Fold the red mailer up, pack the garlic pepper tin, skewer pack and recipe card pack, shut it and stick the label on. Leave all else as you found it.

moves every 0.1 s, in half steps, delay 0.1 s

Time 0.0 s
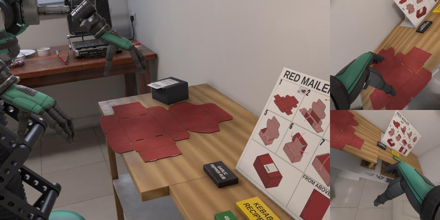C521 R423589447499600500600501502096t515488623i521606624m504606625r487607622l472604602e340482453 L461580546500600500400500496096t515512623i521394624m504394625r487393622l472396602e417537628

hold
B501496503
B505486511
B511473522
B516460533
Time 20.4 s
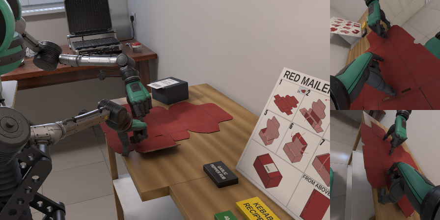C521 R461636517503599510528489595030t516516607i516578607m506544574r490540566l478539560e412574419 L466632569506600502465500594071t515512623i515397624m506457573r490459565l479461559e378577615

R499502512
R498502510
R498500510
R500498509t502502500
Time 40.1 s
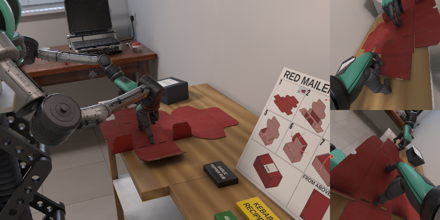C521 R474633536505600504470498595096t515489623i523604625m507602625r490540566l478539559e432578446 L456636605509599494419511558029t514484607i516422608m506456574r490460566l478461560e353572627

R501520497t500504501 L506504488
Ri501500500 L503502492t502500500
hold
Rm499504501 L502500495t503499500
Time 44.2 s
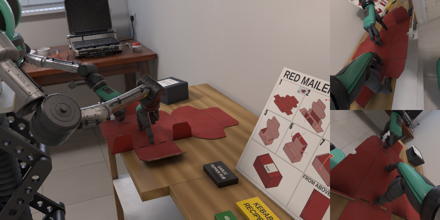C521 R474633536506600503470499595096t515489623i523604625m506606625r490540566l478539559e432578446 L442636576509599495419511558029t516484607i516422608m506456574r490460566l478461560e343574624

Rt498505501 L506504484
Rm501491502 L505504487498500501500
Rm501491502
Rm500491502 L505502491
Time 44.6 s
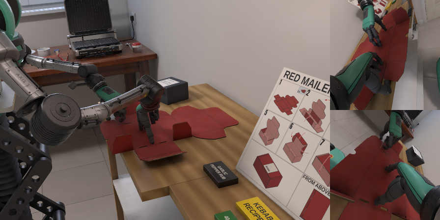C521 R474633536506600504470498595096t514489623i523604625m506604625r490540566l478539559e432578446 L443636575509599494419511558031t514485607i516422608m506456574r490460566l478461560e344575623

L505500493t503499500
Rt500505501 L505496493
L505492493t504498499
L505488493t504497499
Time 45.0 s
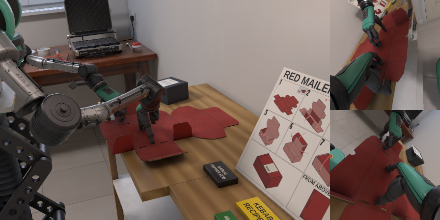C521 R474633536506600504470498595096t513489623i523604625m506603625r490540566l478539559e432578446 L443635574509599494420511559032t514486608i516422608m506456574r490460566l478461560e344575623

Rt501505501 L505484491t504497498
Rt502505501 L505482491t503497498
Rm500495502 L506482490t503497498
Rt503504501 L506482490
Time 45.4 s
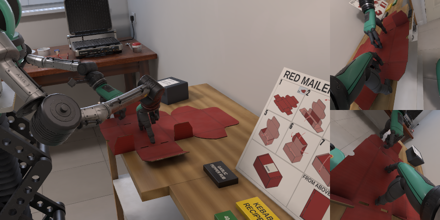C521 R474633536506600504470498595096t513491623i523604625m506601625r490540566l478539559e432578446 L443632573509599494420511558030t516485607i516422608m506456574r490460566l478461560e344575623

Rm500497502 L507480488t502497498
Rt504503501 L508480485
Rm500499502 L509480482
Rm501500502 L509482482t501498499
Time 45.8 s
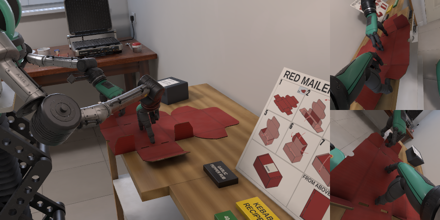C521 R474632536506600504470498595096t514491623i523604625m506599626r490540566l478539559e432578446 L444628571509599494420511558029t517484607i516422608m506456574r490460566l478461560e345575624

Rm501501501 L508488485
Rt504503501m501502501 Lt500498499
Rm500503501
Rm500504501 Lt500499499
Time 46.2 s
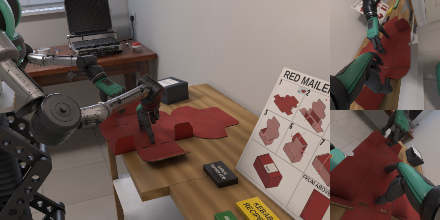C521 R474632536506600504470498595096t514492623i523604625m506600626r490540566l478539559e432578446 L444626570509599494420511558029t517483607i516422608m506456574r490460566l478461560e346575623

Rt505503500
Rm500505500 Lt500499499
Rm500506500 L496514506496496495500
Rt505502501 L485526520492494488500
Rm500506501 L483540526492494488500
L490548520493496490500t501501500
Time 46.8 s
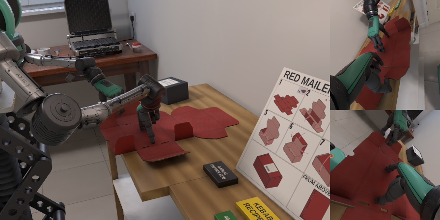C521 R475632536506600503470499595095t515492623i523604625m507602625r490540566l478539559e432578446 L442629572514599491419516556028t516482606i516422608m506456574r490460566l478461560e341573624

L502538499494498492500
Rm499507500 L511518477495500494500t499502501
L519486460
Rm499508499 L520460453502500504500
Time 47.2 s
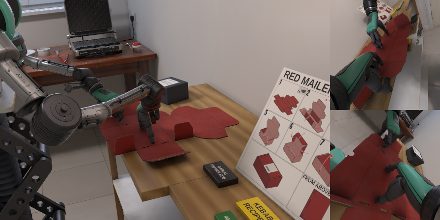C521 R474632536506600503470499595095t516493624i523604625m507601626r490540566l478539559e432578446 L443635570519597487419523555029t516483607i516422608m506456574r490460566l478461560e340576622

L524452444509500514500t500501500
Rm499508499 L530464433515500522500
L533490425514500520500
L533514425508500512500t501500500
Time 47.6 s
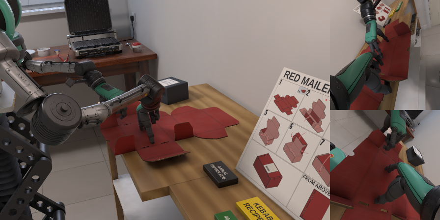C521 R474633536506600503470499595096t516492623i523604625m506605625r490540566l478539559e432578446 L447627558509599494418511556030t515485607i516422608m506456574r490460566l478461560e352584613

Ri501499500 L524534440
L516542459
L506518488t501499500
Rm500503501 L496476515
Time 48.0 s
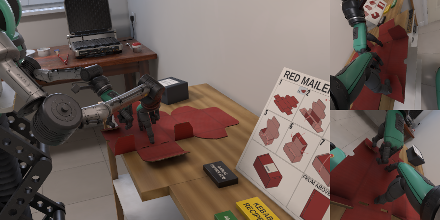C521 R474633536506600503470499595096t516492624i524604625m506606625r490540566l478539559e433578447 L451634547506600496418507556030t516485607i516422608m506456574r490460566l478461560e357589605

L485452543e479482530
Rm500502501 L477452564
Rt503502500 L472456558500496500500
L470456534499490498500
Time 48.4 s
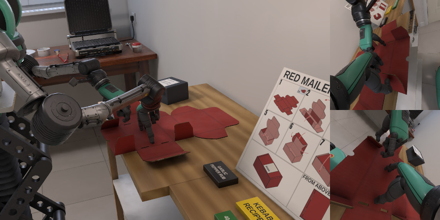C521 R474633536506600503470499595096t516492624i524603625m506606625r490540566l478539559e432578446 L448625556506600496417507556029t517484607i516422608m506456574r490460566l478461560e351584613

Rm500501501 L462468500498482496500t499500500
L455486471497474495500
Rm500500501 L461510455497470495500
L472530451498470496500
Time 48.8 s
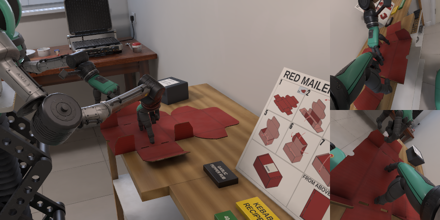C521 R474633536506600503470499595096t516492623i524603625m506606625r490540566l478539559e432578446 L440619555510599496411511543029t516484607i516422608m506456574r490460566l478461560e340585609

Rm500499501 L492554455498472501500
L509574458499474503500
Rm501498501 L516572473501484502500
Rt503502500 L512554488
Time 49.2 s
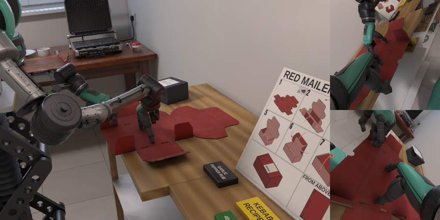C521 R474633536506600503470499595096t516492623i524603625m506606625r490540566l478539559e432578446 L438631546511599497404511525029t516484607i516422608m506456574r490460566l478461560e336591594

Rm500498501 L507530501
Rm500497501 L504512503500500500500
Rt502503501
Rt502503501m500497501
